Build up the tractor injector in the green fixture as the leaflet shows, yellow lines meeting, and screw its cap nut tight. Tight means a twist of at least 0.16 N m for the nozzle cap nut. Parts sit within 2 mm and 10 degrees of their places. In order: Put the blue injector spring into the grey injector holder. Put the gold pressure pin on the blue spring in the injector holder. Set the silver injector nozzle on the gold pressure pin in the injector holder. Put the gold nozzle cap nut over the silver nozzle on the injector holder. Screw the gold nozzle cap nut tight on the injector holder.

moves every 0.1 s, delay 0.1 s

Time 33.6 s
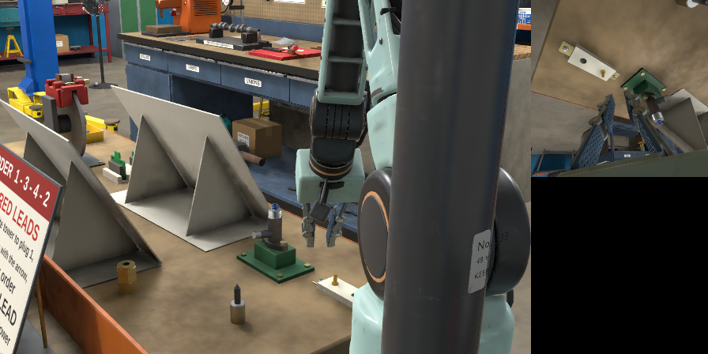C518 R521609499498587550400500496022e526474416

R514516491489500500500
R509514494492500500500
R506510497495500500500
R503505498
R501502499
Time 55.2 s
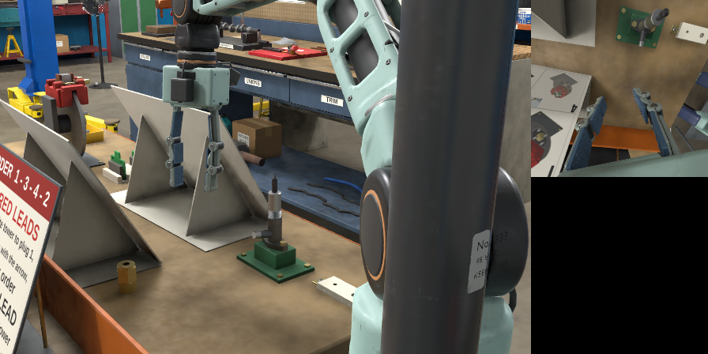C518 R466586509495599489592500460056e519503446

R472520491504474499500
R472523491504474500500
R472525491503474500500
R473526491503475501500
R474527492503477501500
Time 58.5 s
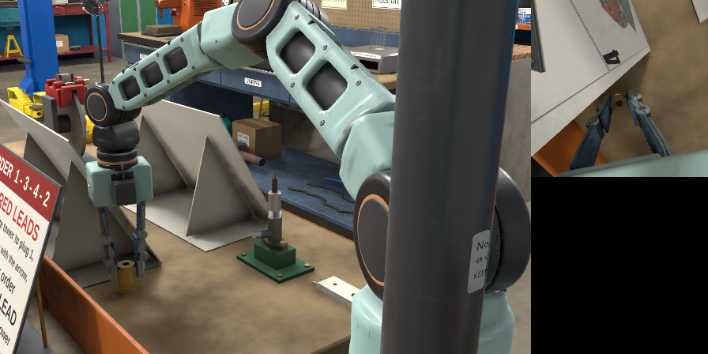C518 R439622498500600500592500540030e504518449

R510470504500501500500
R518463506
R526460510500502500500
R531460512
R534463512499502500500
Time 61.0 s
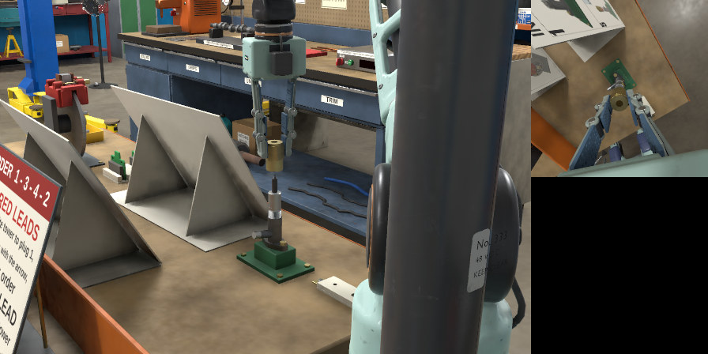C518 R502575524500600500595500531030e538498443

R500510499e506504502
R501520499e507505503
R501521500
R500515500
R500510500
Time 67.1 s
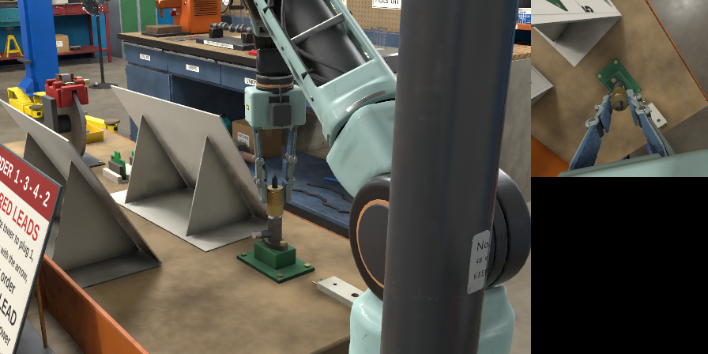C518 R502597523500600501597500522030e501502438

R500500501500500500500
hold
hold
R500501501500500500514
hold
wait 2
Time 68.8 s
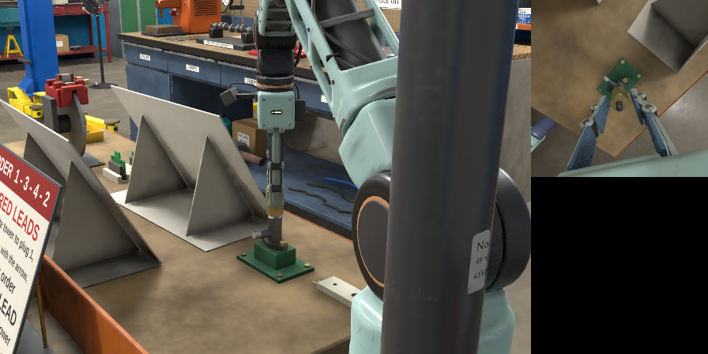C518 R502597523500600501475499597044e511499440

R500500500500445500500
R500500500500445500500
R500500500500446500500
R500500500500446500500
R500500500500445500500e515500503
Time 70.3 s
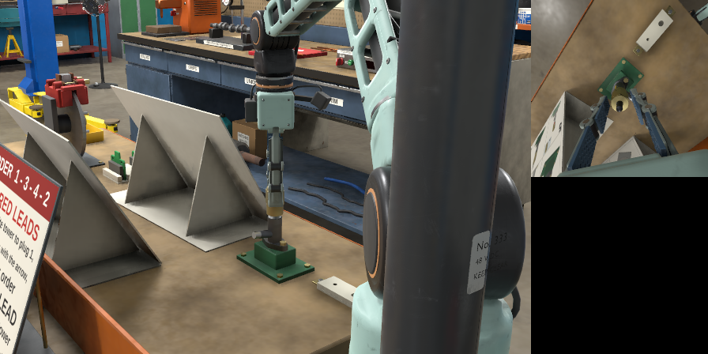C518 R502597523500600501515501401044e530499444

R500501499499445500500
R500500500500446500500e515505504
R500500500500446500500
R500500500500445500500
R500500500500444500500
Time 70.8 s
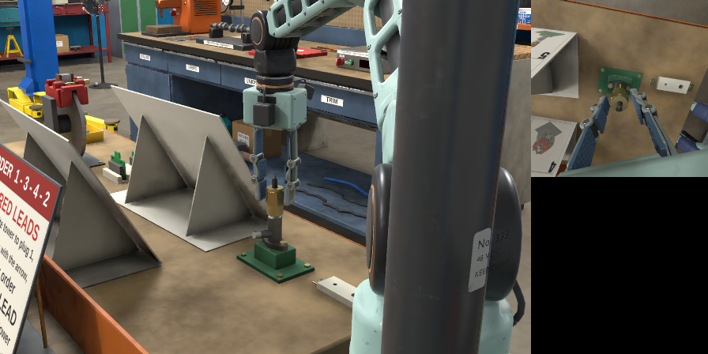C518 R502597523500600500596500474044e538503446

R500500500500449500500
R500501500500469500500
R500500500500489500500
hold
R500500500500501500460
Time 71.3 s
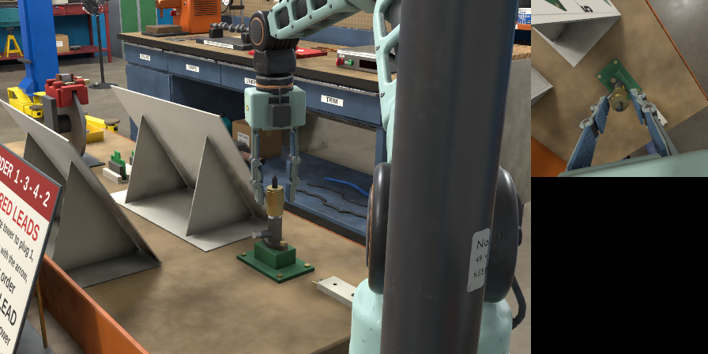C518 R502597523500600500597500523044e540504447

R500500500500501500460
R499500500500500500460
R500500500500500500467
hold
hold
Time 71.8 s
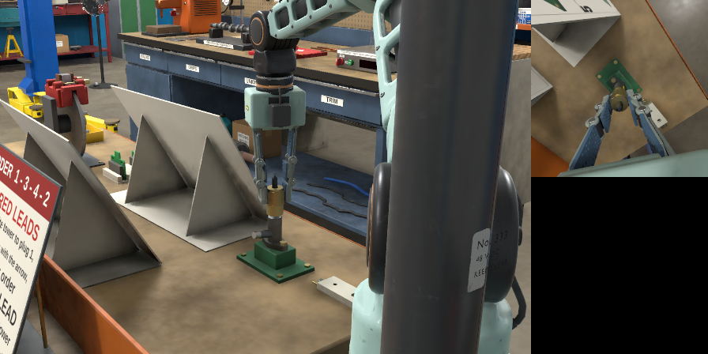C518 R502597523500600500597500522030e540504447

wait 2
R500500500500523500500
R500500500500547500500
R500500500500554500500
R500500500501554500500
R500500500501555500500
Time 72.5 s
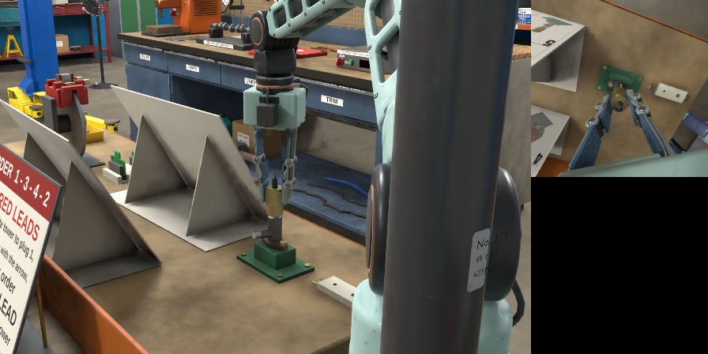C518 R502597523500600500586500449030e536501446

R500500500500555500500
R500500500500555500500
R500500500500555500500
R500500500500555500500
R500500500500555500500
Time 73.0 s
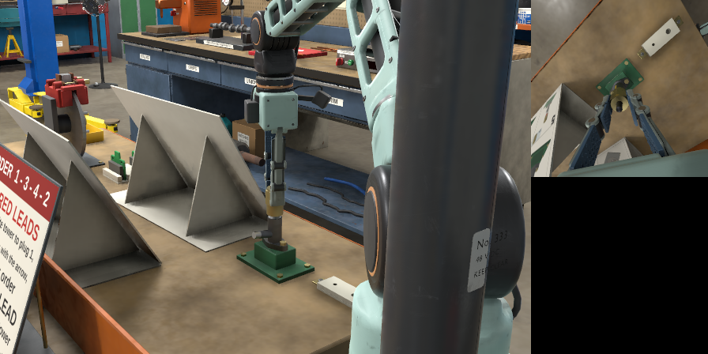C518 R502597523500600500509500400030e530499444

R500500500500555500500e492498498
R500500500501556500500
R500500500501555500500
R500500500500555500500
R500500500500555500500
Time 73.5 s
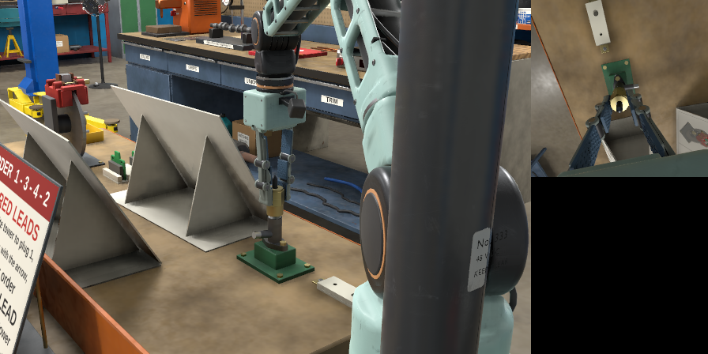C518 R502597523500600500418500443030e525498443

R500500500500555500500
R500500500500554500500
R500500500500555500500
R500500500500556500500
R500500500501555500500
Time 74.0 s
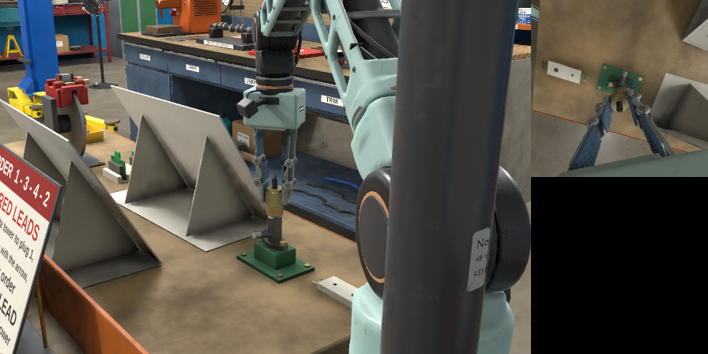C518 R502597523500600500414500551030e516498441

R500500500501555500500
R500500500500555500500
R501500500500555500500
R501500500501555500500
R500500500501554500500
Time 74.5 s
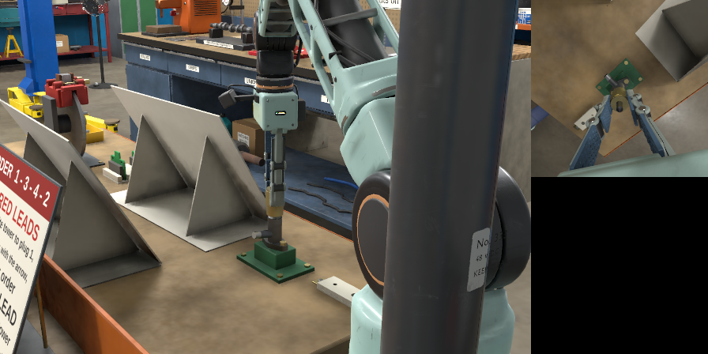C518 R502597523500600500501500600030e509499440

R500500500500555500500
R500499500500555500500
R500499500500556500500
R500499500500555500500
R500499500500551500500
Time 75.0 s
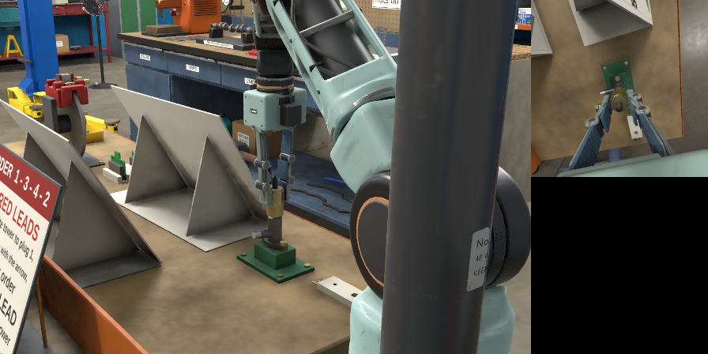C518 R502597523500600500582500557030e504501439

R500499500500531500500
R500499500500511500500
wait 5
R501498500
hold
hold
R501498500500500500515
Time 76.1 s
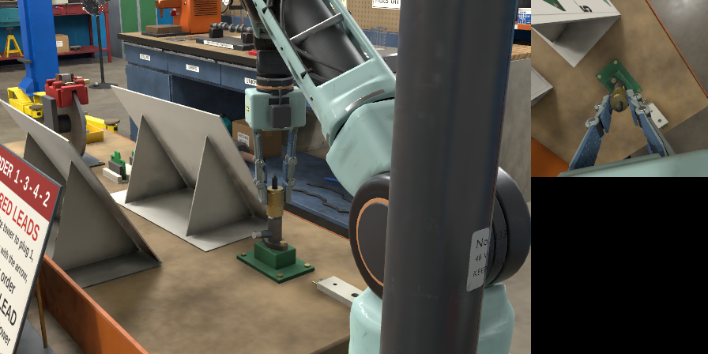C518 R502597523500600500598500522030e501502439

hold
hold
hold
R499501500
hold
R500501500500487500500
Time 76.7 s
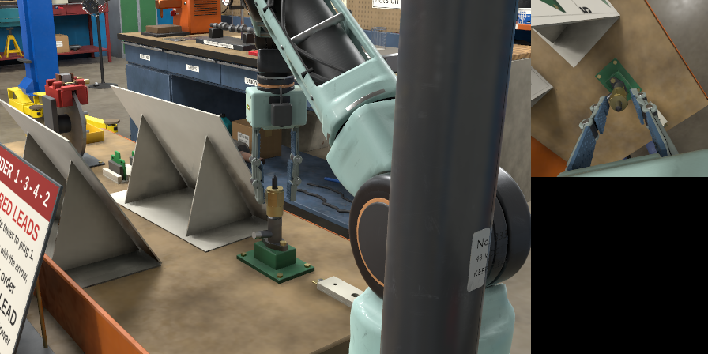C518 R502597523500600500598500522045e501502439

R500500500500465500500
R500500500500450500500
R500500500500446500500
R500500500500445500500
R500500500500445500500
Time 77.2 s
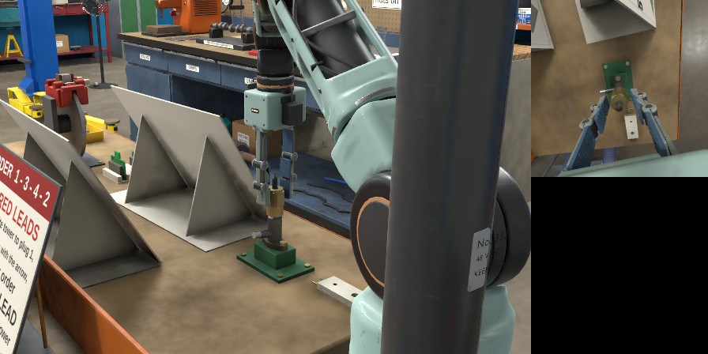C518 R502597523500600500563500577045e505500439

R500500500500445500500
R500500500500445500500
R500500500500445500500
R500500500500446500500
R500500500500446500500e516497502
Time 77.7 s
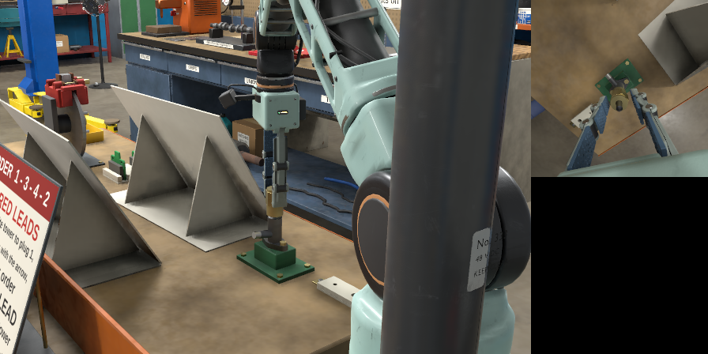C518 R502597523500600500465499593045e511498440

R500500500500445500500
R501500500500445500500
R500500500500445500500
R500500500500445500500
R500500500500445500500
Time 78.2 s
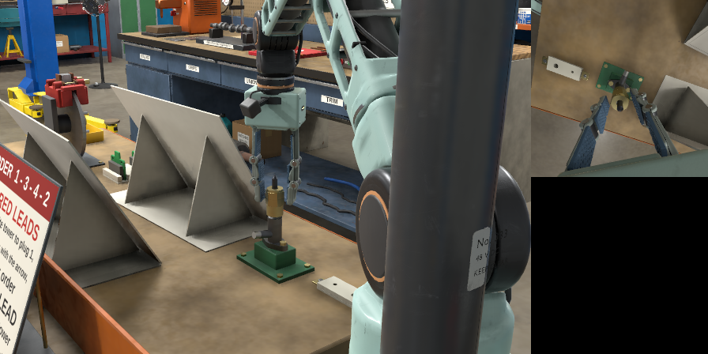C518 R502597523500600501400500506045e520498442

R500500499500445499500
R500500499500446499500
R500500500500446500500
R500500500499445500500
R500500500500445500500
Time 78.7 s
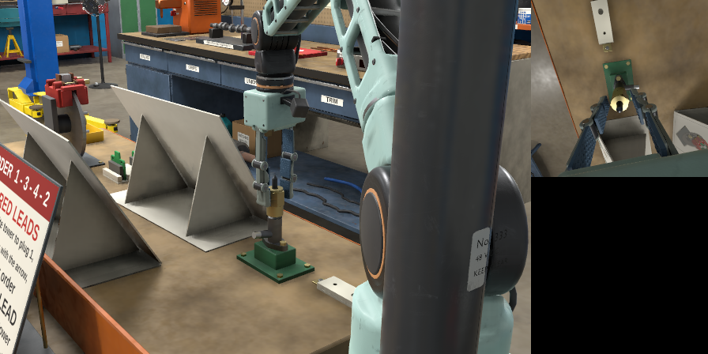C518 R502597523500600501436501423045e525498443

R499500500500445500500
R500500500500445500500
R500501501500445500500
R500501500500446499500
R500500500500445499500
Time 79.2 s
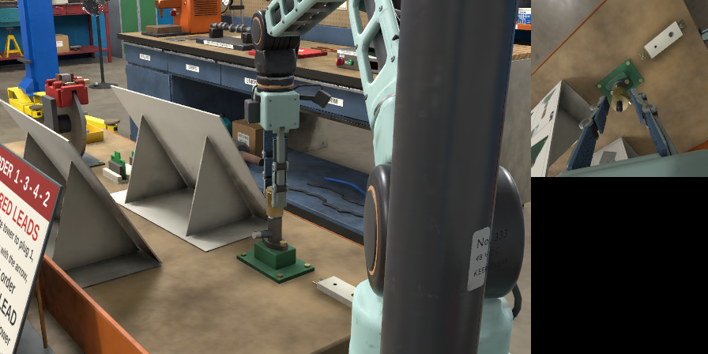C518 R502597523500600501545501410045e533500445

R500500500500445500500
R500500500500445500500e515507504
R500500500500445500500
R500500500500445500500
R500500500500458500500
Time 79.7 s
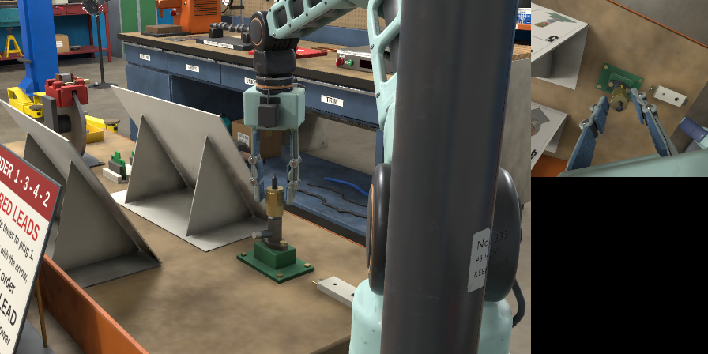C518 R502597523500600501599500484045e539503446

R500501500500480500500
R500500500
hold
R500500500500501500460
R500500500500500500460
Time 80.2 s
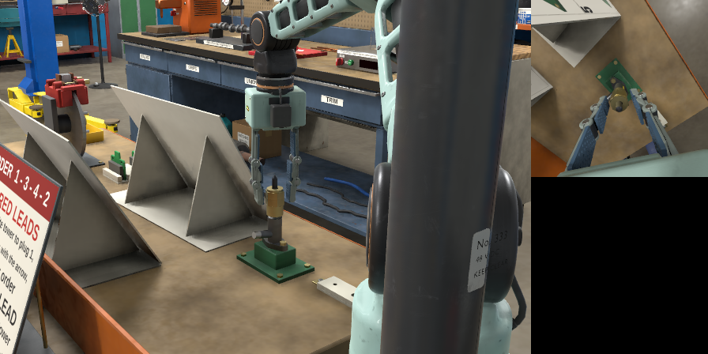C518 R502597523500600501597500522045e541504447

R500500500500500500460
R500500500500500500466
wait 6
R501501500
hold
hold
R501501500500524500500
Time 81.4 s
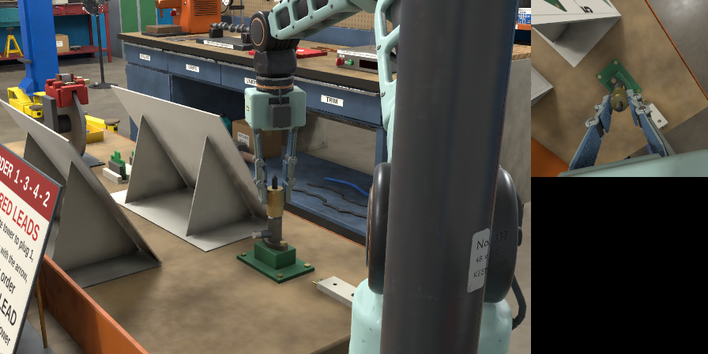C518 R502597523500600501597500522030e541504447

R501501500500547500500
R501501500500554500500
R501501500500555500500
R501501500500555500500
R501501500500555500500
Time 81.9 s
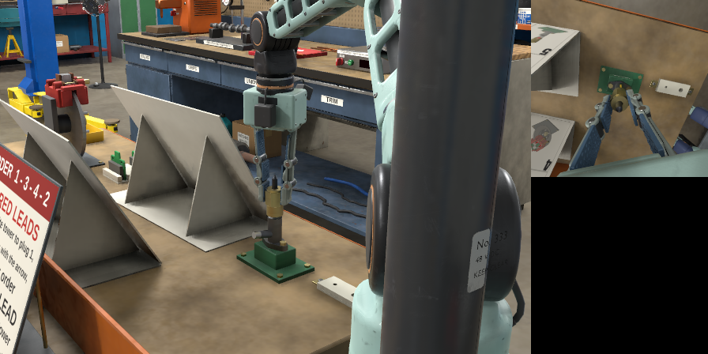C518 R502597523500600501586501448030e536501446

R501501500500555500500
R501501500500555500500
R501501500500555500500
R500501500500555500500
R501501500500555500500
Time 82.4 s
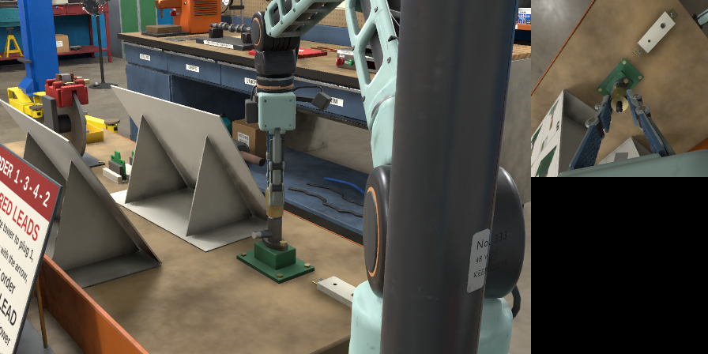C518 R502597523500600501498501400030e529499444

R501501500500555500500
R501501501500555500500
R501501501500555500500e491499498
R501501501500555500500
R501501501500555500500
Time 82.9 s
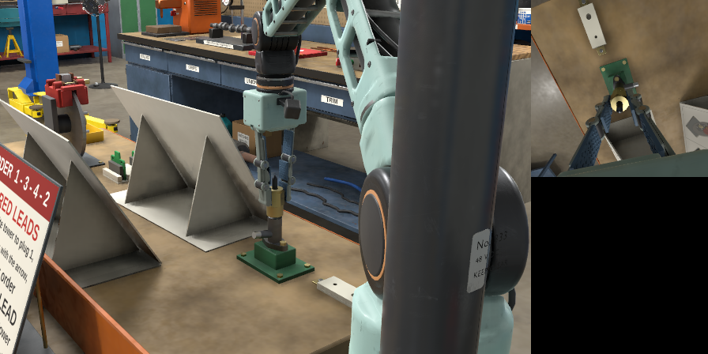C518 R502597523500600500408500461030e522498442

R501501501500555500500
R501501501501555500500
R501501501501555500500
R501501501500555500500
R501501501500555500500
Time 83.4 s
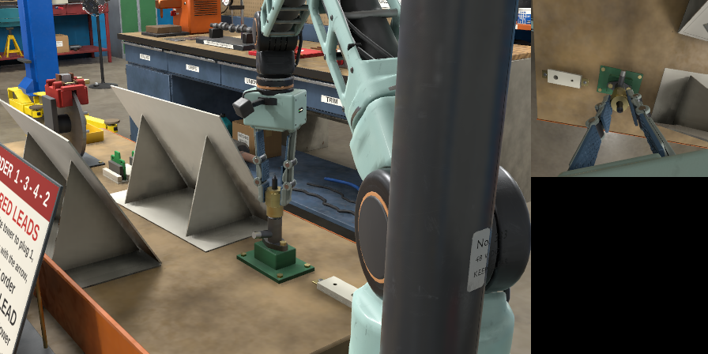C518 R502597523500600500420499560030e515498441

R502501501500555500500
R502500501500555500500
R502500501500555500500
R502500500500555499500
R502500500500555499500
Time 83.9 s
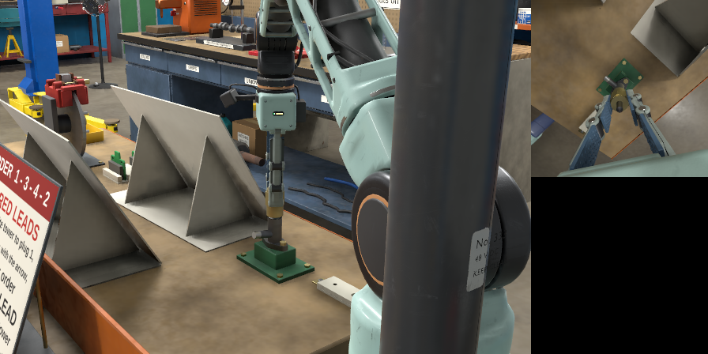C518 R502597523499600500512500599030e508499440

R502500500500555499500
R502500500500555499500
R502500500500555500500
R501500500500551500500
R501500500500532500500
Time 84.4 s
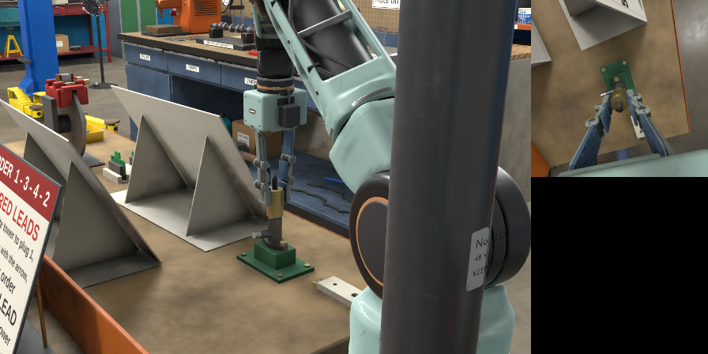C518 R502597523499600501592500540030e501501439

R501500500500511499500
hold
hold
R501500500499500500515
hold
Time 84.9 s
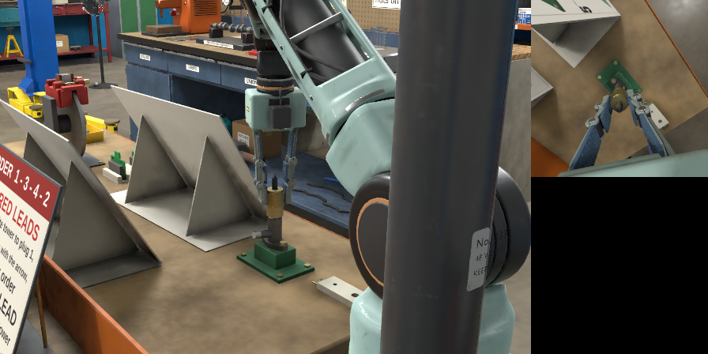C518 R502597523499600501598500522030e500502438

R501500500500499499500
hold
R499500500500496500500
R500500500500477500500
R500500500500456500500
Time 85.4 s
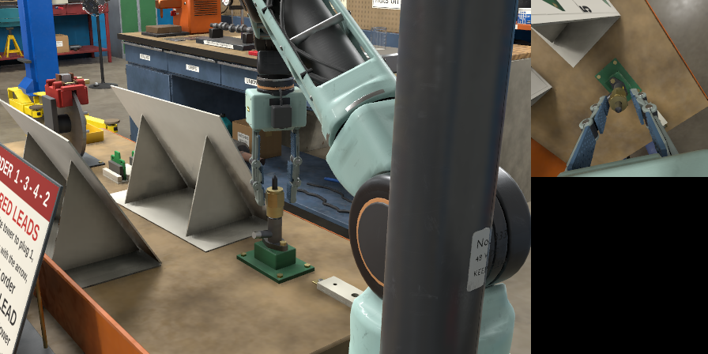C518 R502597523500600501597500524045e501502439

R500500500500447500500
R500500500500445500500
R500500500500444500500
R500500500500444500500
R500500500500445500500
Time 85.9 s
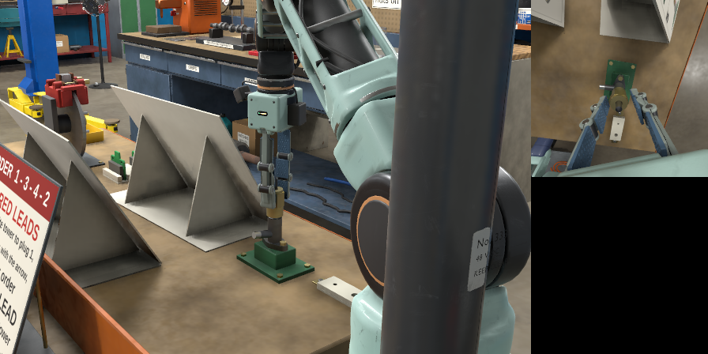C518 R502597523500600501527499596045e508499440

R500500500500445500500
R500500500500445500500
R500500500500445499500
R500500500500446499500e515499502
R500500500500445500500
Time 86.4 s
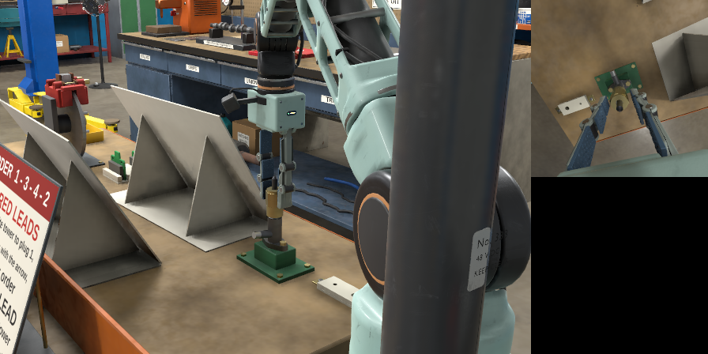C518 R502597523500600501430500571045e515498441

R501500500500445500500
R500500499500446500500
R499500500499445500500
R500500500499445500500
R500501500500445500500
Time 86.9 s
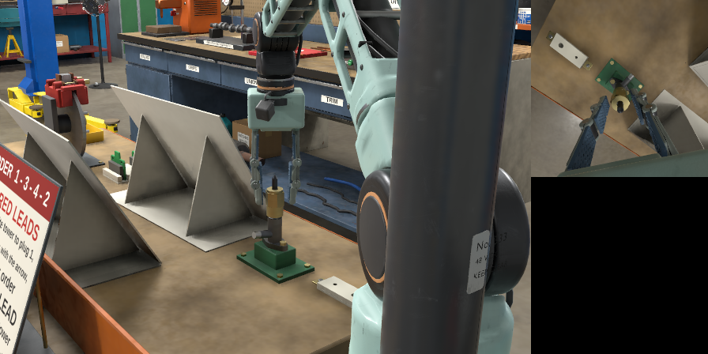C518 R502597523500600501403500474045e522498443

R500500500500445500500
R500500500500445499500
R500501500500445500500
R500500500500445500500
R500500500500446500500
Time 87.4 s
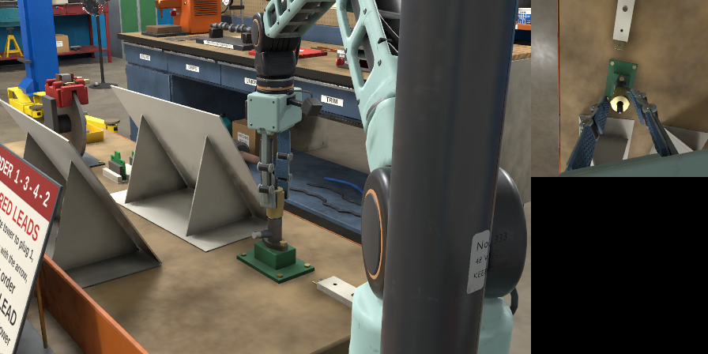C518 R502598523500600501464500407045e527499444

R499501500500445500500
R500501500500445500500
R501500500500446500500
R500499500500446500500
R500500500500445499500
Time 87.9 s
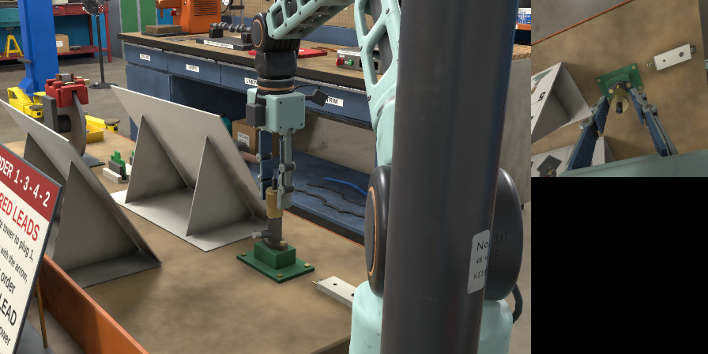C518 R502598523499600501562501422045e534501445

R500501500500445499500
R500500500500445500500
R500500500500449500500e514507504
R500500500500468500500
hold
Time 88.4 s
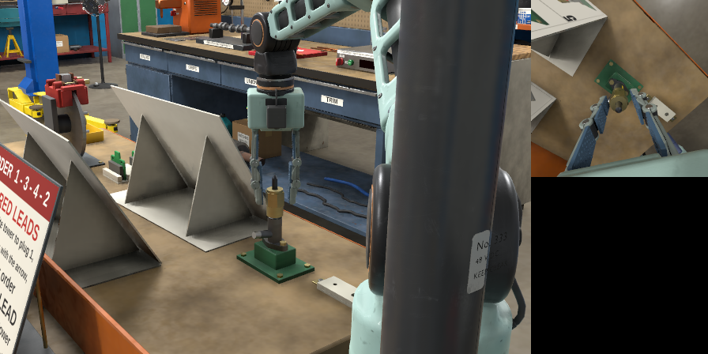C518 R502597523500600501599500513045e540504447

hold
R500500500500500500460
R500500500500500500460
R500500500500500500460
R500500500500500500468
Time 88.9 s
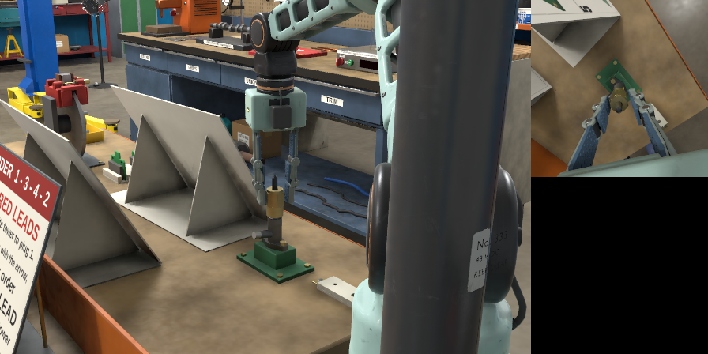C518 R502597524500600501597500522032e541504447

R501500500
hold
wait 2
R501500500500524500500
R501500500500547500500
R501500500500555500500
